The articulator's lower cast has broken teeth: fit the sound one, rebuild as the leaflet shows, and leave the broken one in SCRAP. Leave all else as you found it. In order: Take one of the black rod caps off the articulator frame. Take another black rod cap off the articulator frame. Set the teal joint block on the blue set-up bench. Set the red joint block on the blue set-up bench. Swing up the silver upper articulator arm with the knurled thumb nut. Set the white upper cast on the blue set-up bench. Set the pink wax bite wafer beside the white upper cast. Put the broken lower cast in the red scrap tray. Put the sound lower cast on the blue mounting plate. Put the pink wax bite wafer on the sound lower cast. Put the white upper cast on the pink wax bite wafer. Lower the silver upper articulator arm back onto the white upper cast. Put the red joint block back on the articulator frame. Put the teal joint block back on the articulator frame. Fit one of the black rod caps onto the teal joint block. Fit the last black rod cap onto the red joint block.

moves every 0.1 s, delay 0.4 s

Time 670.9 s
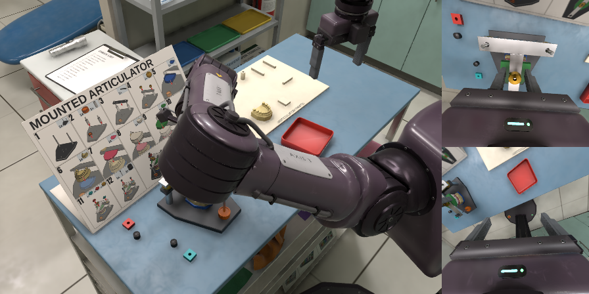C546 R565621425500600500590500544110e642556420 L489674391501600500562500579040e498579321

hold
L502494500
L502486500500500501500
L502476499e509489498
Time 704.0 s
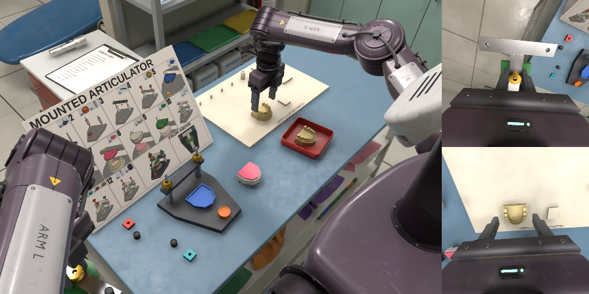C546 R535687474500600500570500571073e584603417 L440653321500600500546500589025e467571251

R502509499
R502504499
R502501498
hold
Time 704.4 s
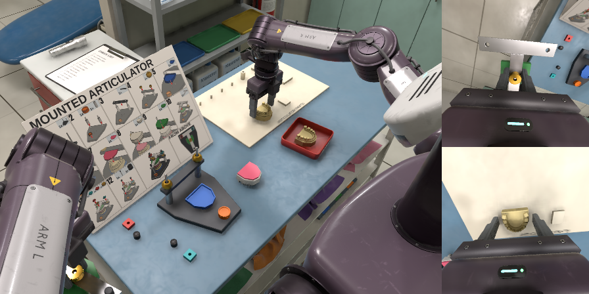C546 R535694475500600500572500570073e582607418 L440653321500600500546500589025e467571251

hold
R502499499500501500476
hold
hold
hold
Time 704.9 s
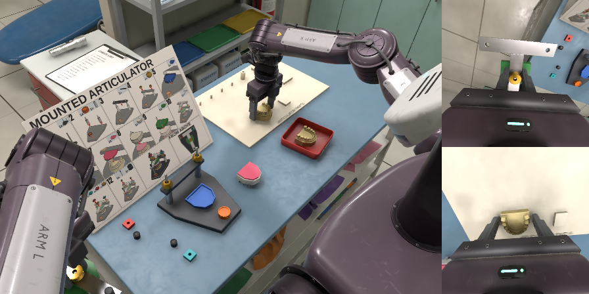C546 R535695475500600500572500570073e583608418 L440653321500600500546500589025e467571251

hold
hold
hold
hold
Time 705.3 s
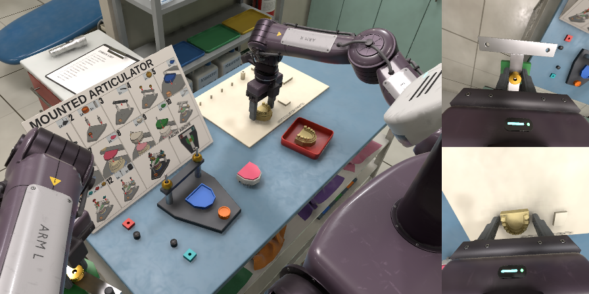C546 R535695475500600500572500569071e582608418 L440653321500600500546500589025e467571251

R502498498
R501491498
R500482496
R495473487500499501500
R491468477
R486469468499498500500e502478494
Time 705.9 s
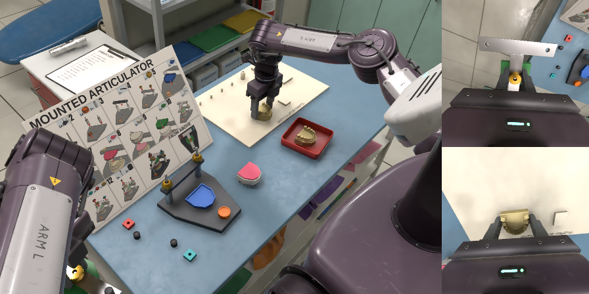C546 R535695475500600500572500569059e583607418 L440653321500600500546500589025e467571251

R482473461
R479478457500498499500e497482492
R479482456500498500500e495482492
R479485456499498500500e493482490
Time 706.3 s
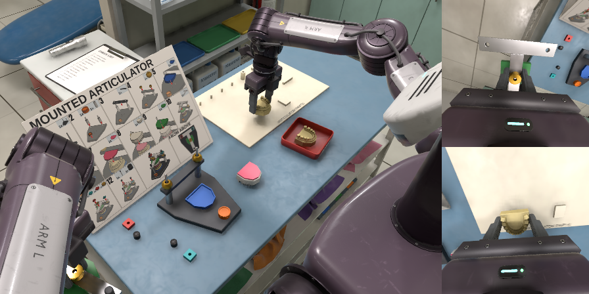C546 R531683468499600500572500570059e586598417 L440653321500600500546500589025e467571251

R479486456499498500500e490484489
R478489455500498500500e488489490
R478491454500498500500e486493491
R478494454499498500500e484491488
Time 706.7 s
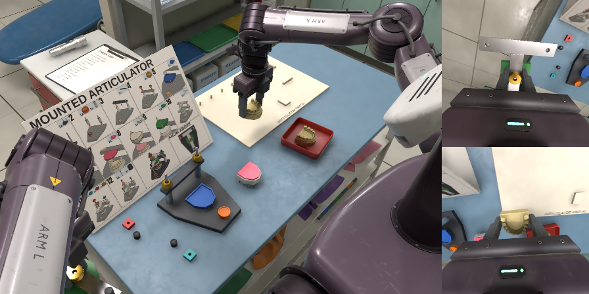C546 R520673447500600500569500572059e586589413 L440653321500600500546500589025e467571251

R478496454499498501500e482491487
R478499454500498501500e480496488
R478501455500498500500
R478506455500498500500
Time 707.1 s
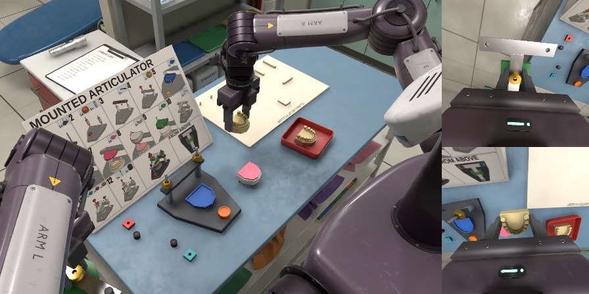C546 R510670430500600500567500574059e581584409 L440653320500600500546500589025e467571251

R479512456500498501500
R481519461499498501500
R484523467499498500500
R490525476e480513492
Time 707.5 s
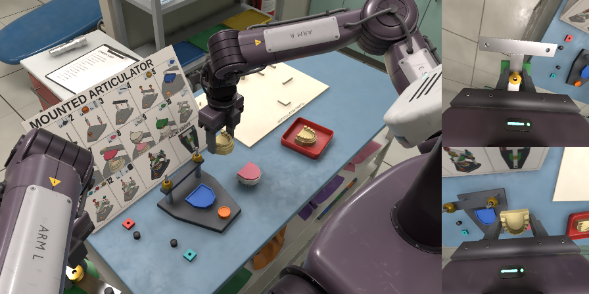C546 R499670409500600500565500576059e572584404 L440653320500600500546500589025e467571251

R495525486e487516498
R498519494500499501500
R501512498
R502506500
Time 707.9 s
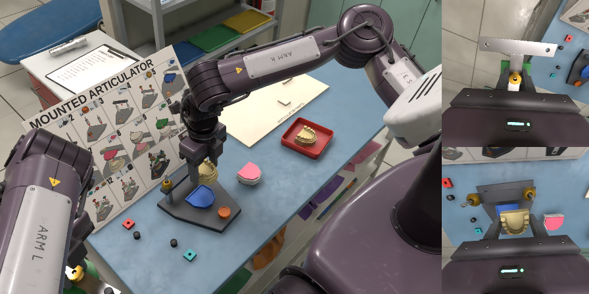C546 R490679393500600499563500578059e562589401 L440653321500600500546500589025e467571251

hold
hold
hold
R502500499500501500500
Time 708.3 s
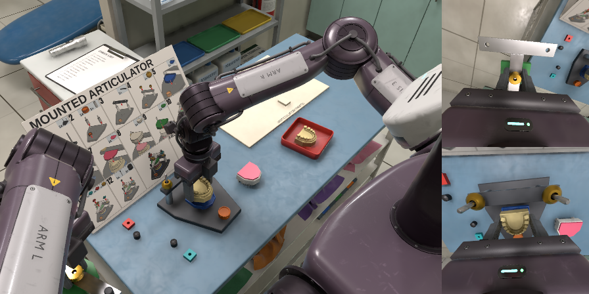C546 R489687391500600500562500578059e560594401 L440653321500600500546500589025e467571251

R503502499500502500500
R504503498500502500500
R503503499
R502503500
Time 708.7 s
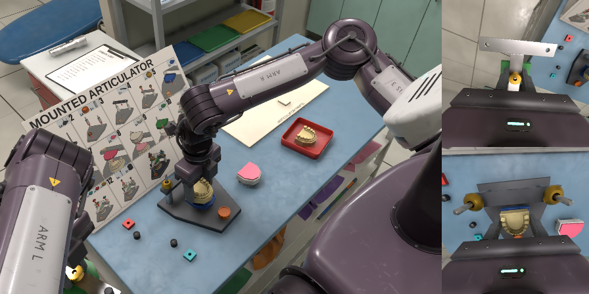C546 R489688391500600500563500578059e560594401 L440653320500600500546500589025e467571251

R501503500
R501502500
hold
hold
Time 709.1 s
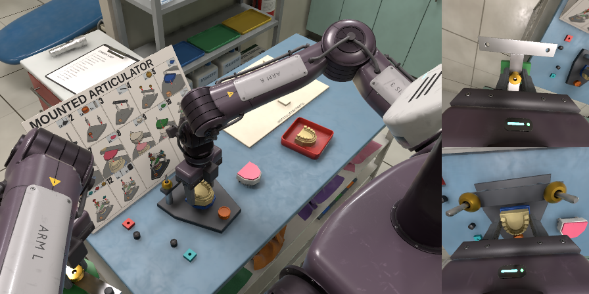C546 R490689390500600500564500577059e560595402 L440653321500600500546500589025e467571251

R502500499500500500514
hold
hold
hold
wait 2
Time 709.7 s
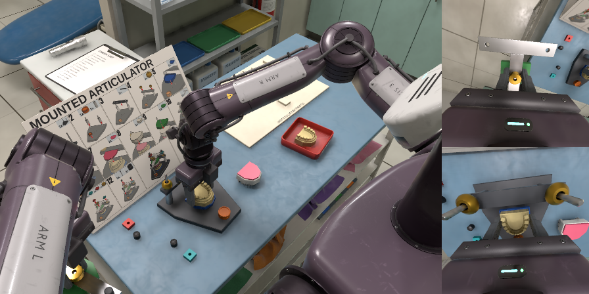C546 R490690390500600500564500577059e560596402 L440653321500600500546500589025e467571251

R502498500
R502490500
R502481500
R504475502
R509474505
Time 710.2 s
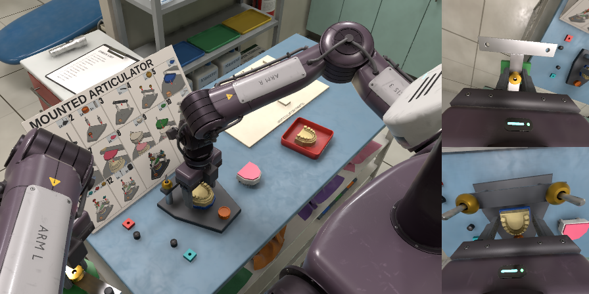C546 R490690390500600500564500577073e560596402 L440653321500600500546500589025e467571251

R520479512
R531486519e527489513
R538493524e533491516
R541499526
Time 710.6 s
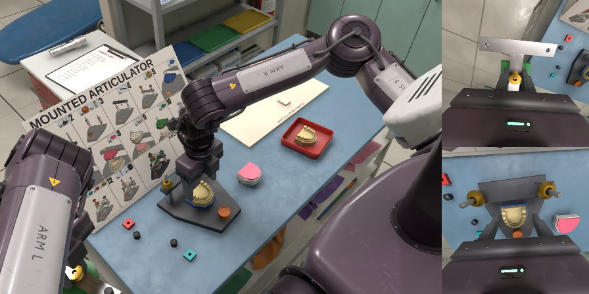C546 R492680392500600500564500577073e563591402 L440653320500600500546500589025e467571251

R539505525
R535510523
R529513518
R523514514501501500500
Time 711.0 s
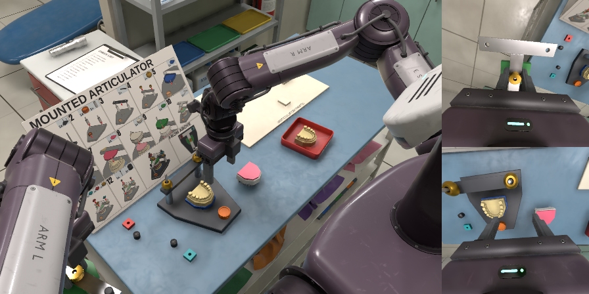C546 R506677401500600500564500577073e578587409 L440653321500600500546500589025e467571251

R515513508e507504504
R508511503e501504502
R503506501500500500500e498503501
hold
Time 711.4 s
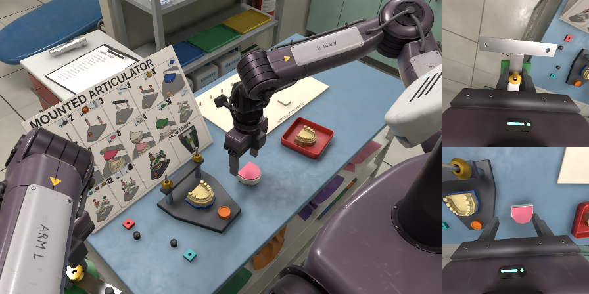C546 R519683410500600500564500577073e590590415 L440653321500600500546500589025e467571251

hold
hold
R501506501
R501511502
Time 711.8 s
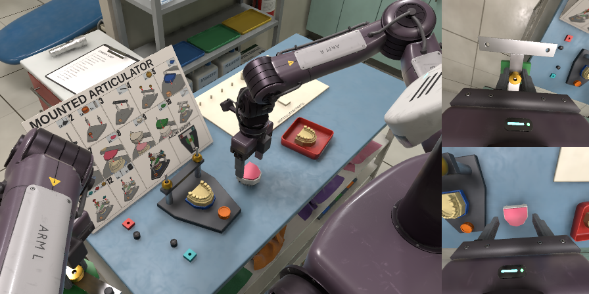C546 R521686411500600500564500577073e591591415 L440653320500600500546500589025e467570251

R501512501
R501509500
R501504499
hold
hold
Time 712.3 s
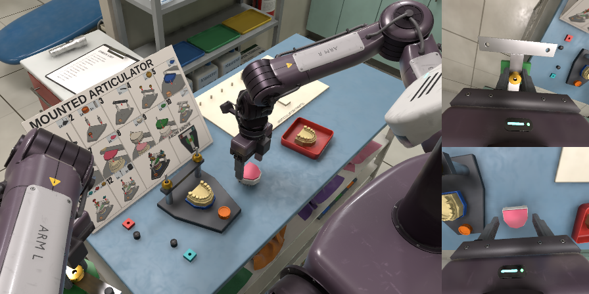C546 R521689411500600500564500576073e590593416 L440653321500600500546500589025e467571251

R502500500
hold
hold
hold
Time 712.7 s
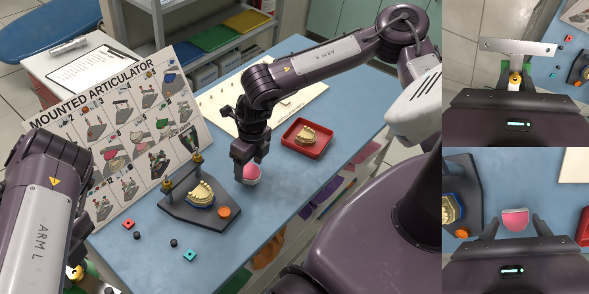C546 R521691411500600500564500577073e590594416 L440653320500600500546500589025e467571251

R501500501
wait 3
R502499499
R502498498
hold
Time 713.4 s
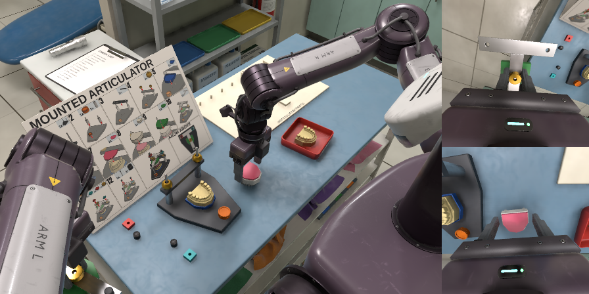C546 R520691411500600500564500576073e590594416 L440653321500600500546500589025e467571251

hold
hold
R502500500499500500474
hold
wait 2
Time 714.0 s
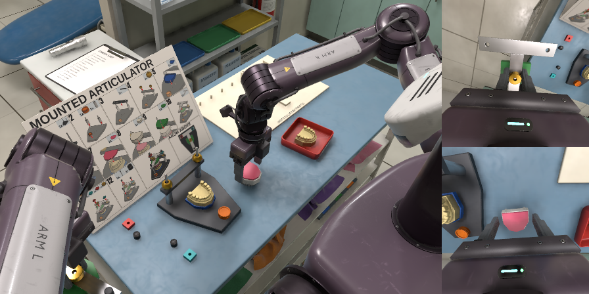C546 R521691411500600500564500576073e590594416 L440653321500600500546500589025e467571251

R501499499
hold
R501495499
R501486499500500500490
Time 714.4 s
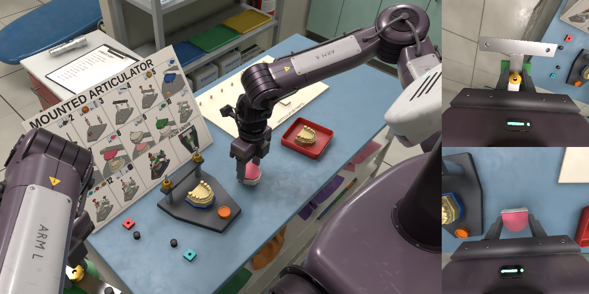C546 R521691411500600499564500576055e590594416 L440653321500600500546500589025e467571251

R494478495
R484472488e486486490
R473474481500499500500e475487486
R464480475e465492483
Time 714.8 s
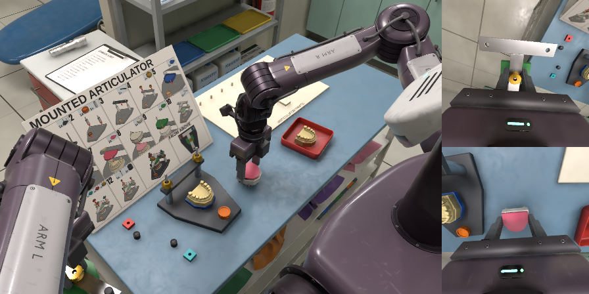C546 R520689411500600499564500577055e590593416 L440653321500600500546500589025e467571251

R461489472500499500500e460497481
R460496472500498501500e459501479
R466502476500498501500
R473507480
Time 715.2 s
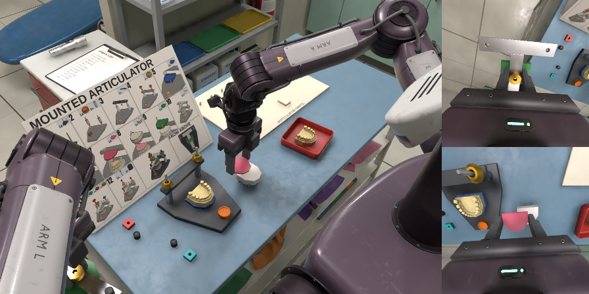C546 R509678403500600499564500577055e580588410 L440653320500600500546500589025e467571251

R482510487
R491511493
R498508497
R501503499
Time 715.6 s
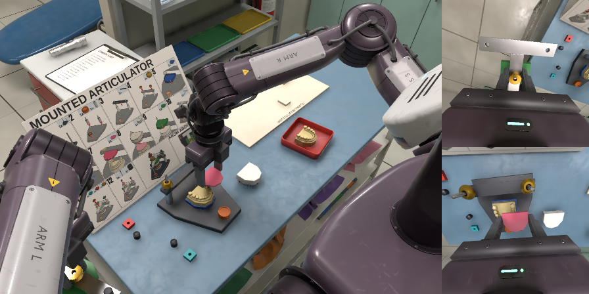C546 R491679392500600499562500579055e565589402 L440653320500600500546500589025e467571251

hold
hold
hold
hold
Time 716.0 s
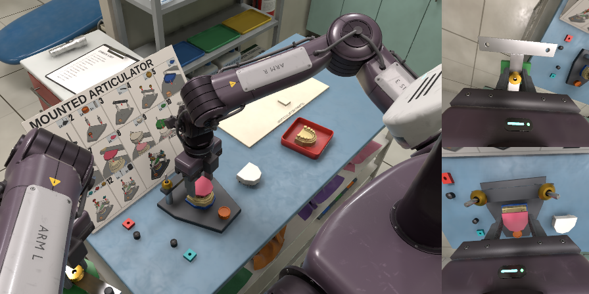C546 R490682391500600499562501578055e561592401 L440653321500600500546500589025e467571251

R502500500
R502502500501499500500
R501504500
R501504499
R502503499
R502501500
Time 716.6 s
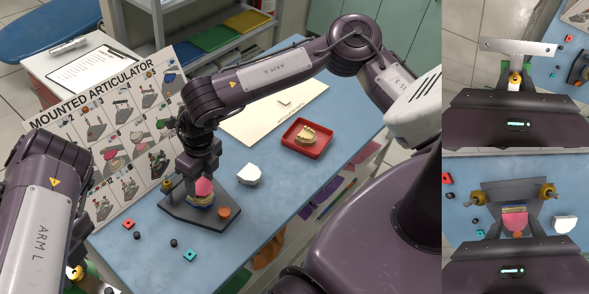C546 R490683391500600500562500579055e561592401 L440653321500600500546500589025e467571251

hold
hold
hold
hold
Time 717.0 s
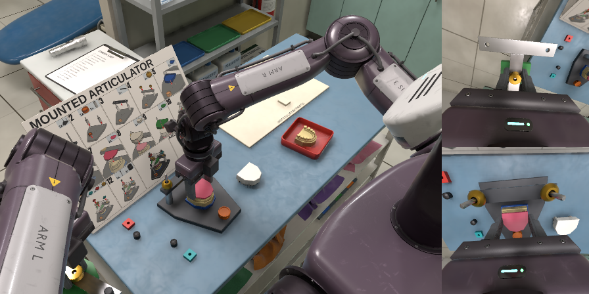C546 R490685391500600500561500579055e561593401 L440653321500600500546500589025e467571251

hold
R501499499
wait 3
R502499500500500500518
hold
hold
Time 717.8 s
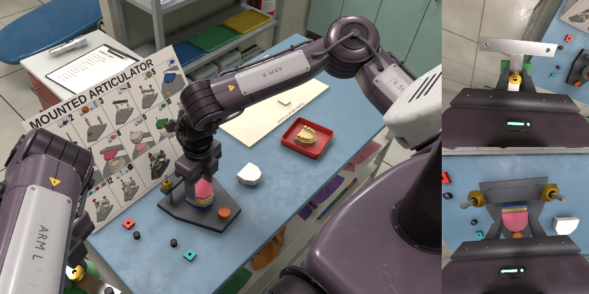C546 R489684391500600500561500579055e561593401 L440653321500600500546500589025e467571251

hold
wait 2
R503495500
R506487502
R513483508
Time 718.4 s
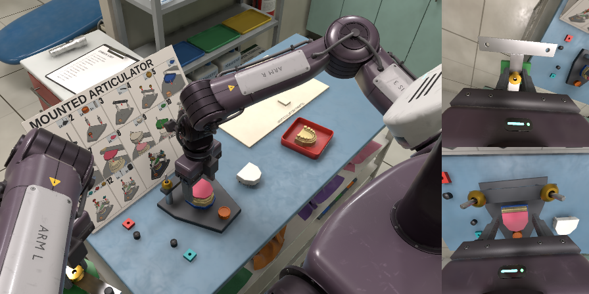C546 R490684391500600500561500579073e561593401 L440653321500600500546500589025e467571251

R525485515e521489510
R535490522500501500500e530491516
R541497526e535496519
R541504527499501500500e535500518
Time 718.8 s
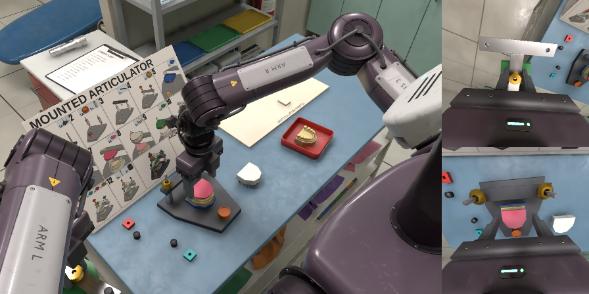C546 R492680392500600500561500579073e564590403 L440653320500600500546500589025e467571251

R539509525
R533512521500501500500
R526515516
R518515510500501499500
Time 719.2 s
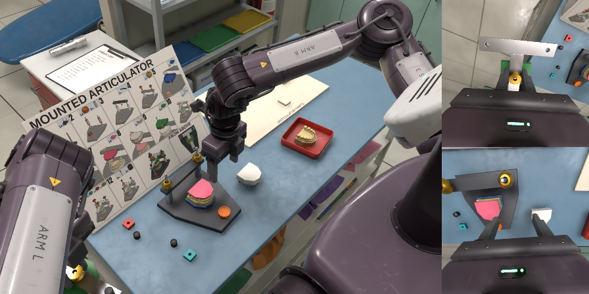C546 R508679403500600500562500578073e580588410 L440653321500600500546500589025e467571251

R510514505
R505509502
R502503501
hold
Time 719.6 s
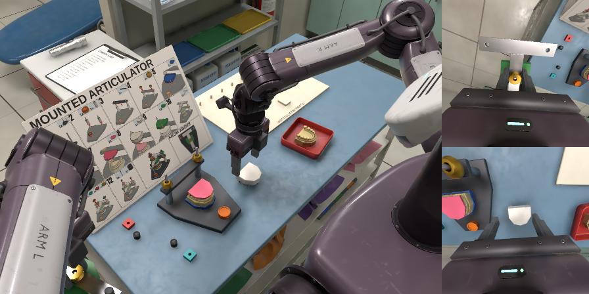C546 R520685410500600500563500577073e590591415 L440653321500600500546500589025e467571251

hold
hold
R502508500
R502516500501499501500
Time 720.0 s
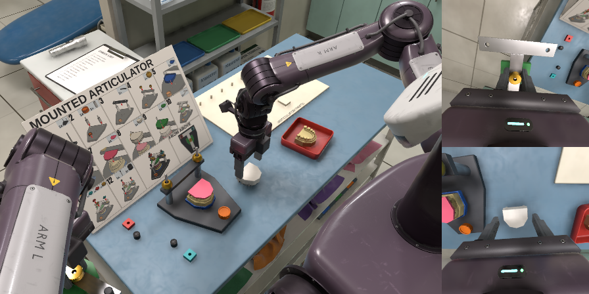C546 R520687411501600500564500577073e590592416 L440653320500600500546500589025e467571251

R502517500e496506501
R502513500
R502506499
R501501499
hold
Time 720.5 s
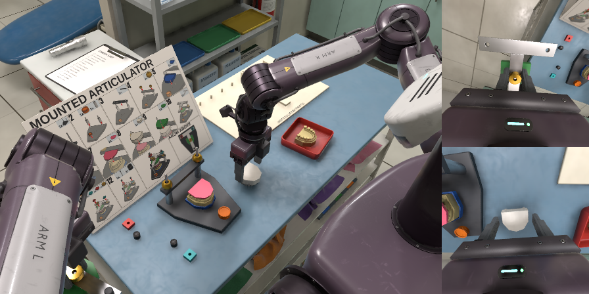C546 R521693411500600500563500578073e590594416 L440653321500600500546500589025e467571251

hold
R502500500500500500476
hold
hold
hold
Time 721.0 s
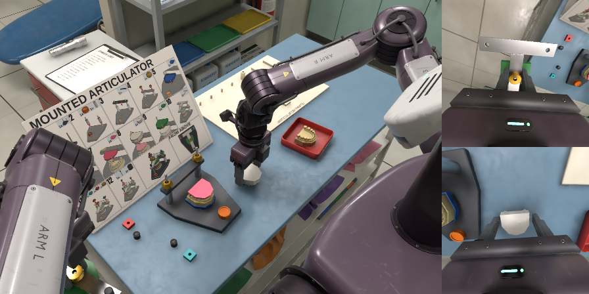C546 R521695411500600501563500578073e589595416 L440653321500600500546500589025e467571251

hold
hold
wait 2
R501498499
R501491499
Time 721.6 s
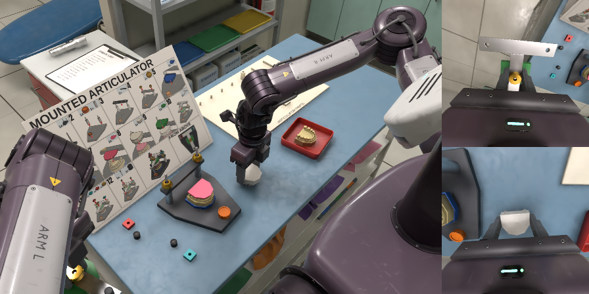C546 R521695411500600501563500578059e589595416 L440653321500600500546500589025e467571251

R500483499499500500500
R496474496
R490468492
R480467486
R472470481e473485484
R467476477e467487481
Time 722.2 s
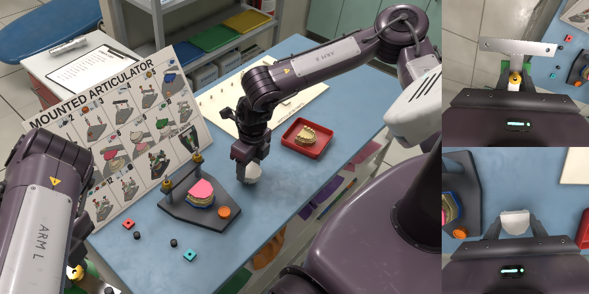C546 R520690411500600500563500578059e590592416 L440653321500600500546500589025e467571251

R465482475500499500500
R466488476
R469494478
R475501481
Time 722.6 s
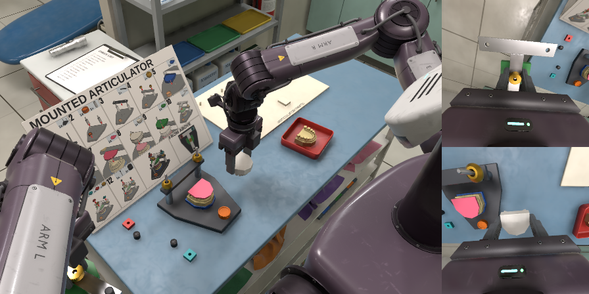C546 R510676404500600500563500578059e580586409 L440653321500600500546500589025e467571251

R481505486500499501500
R489507492
R496508496
hold
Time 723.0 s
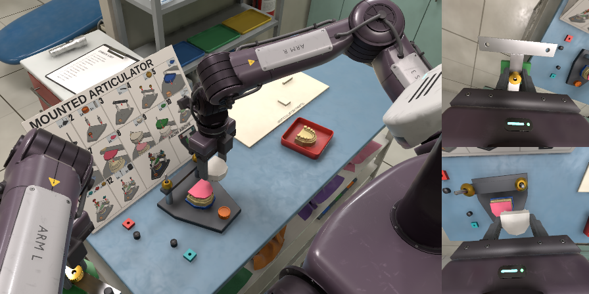C546 R494673394501600500562500578059e566587402 L440653320500600500546500589025e467571251

hold
R502499500
hold
hold
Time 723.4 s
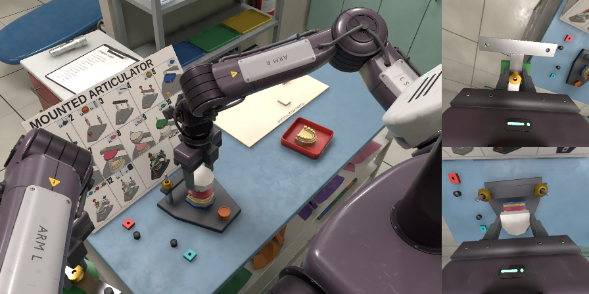C546 R489676391500600500562500579059e562589400 L440653321500600500546500589025e467571251

R502501499
R502504499
R502505499
R502504499e497500497
R502504499
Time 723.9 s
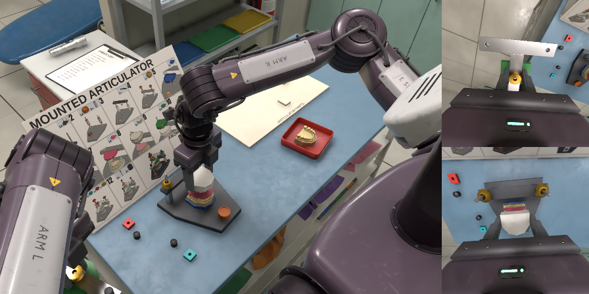C546 R489676391500600500562500579059e562589400 L440653320500600500546500589025e467571251

R502504500
hold
hold
hold
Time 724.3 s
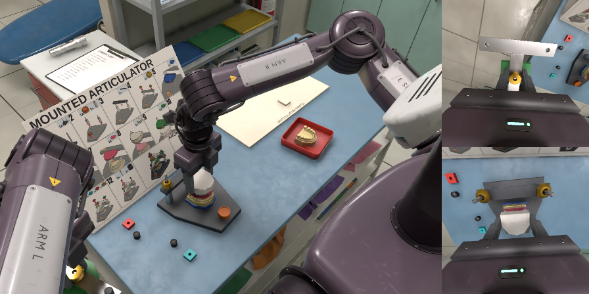C546 R489679391500600500562500579059e562589400 L440653321500600500546500589025e467571251

R502499499501500500514
hold
hold
hold
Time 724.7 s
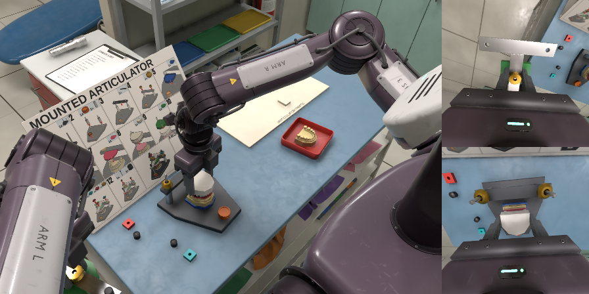C546 R490680391500600500562500579059e562590400 L440653321500600500546500589025e467571251

hold
hold
hold
R501494500
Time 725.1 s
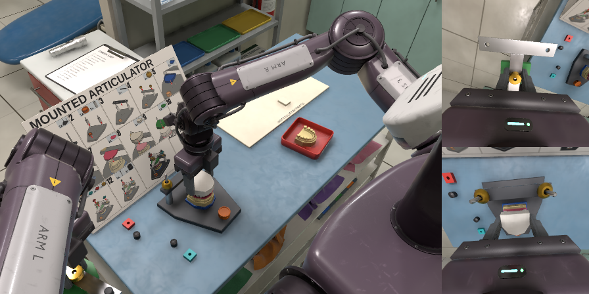C546 R490680391500600501562499579060e561590400 L440653320500600500546500589025e467571251

R501485500
R504478503
R509477508e509486499
R516483517e515483501
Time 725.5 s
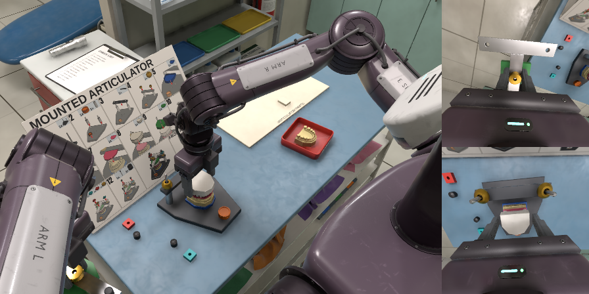C546 R490679391500600500562499579073e562589400 L440653321500600500546500589025e467571251

R523491527e521488507
R528499534e524496513
R530504537e525500516
R530506536e524502515
